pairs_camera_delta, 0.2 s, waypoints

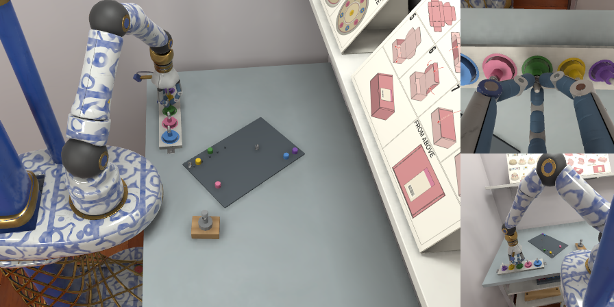R -214 -180 1683, 0 65 76, 40 -70 60, 8, tips 0 -12 146, 11 5 146, -10 6 146. Base. Camera 1220, 0 -65 -76

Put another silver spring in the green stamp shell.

position x=+0 y=-1 z=+0 grip=-1 thumb thumb_x=+0 thumb_y=-1 thumb_z=+0 index index_x=+1 index_y=+0 index_z=+0 middle middle_x=-1 middle_y=+0 middle_z=+0 | base forward=+0 left=+0 turn_left=+0.0
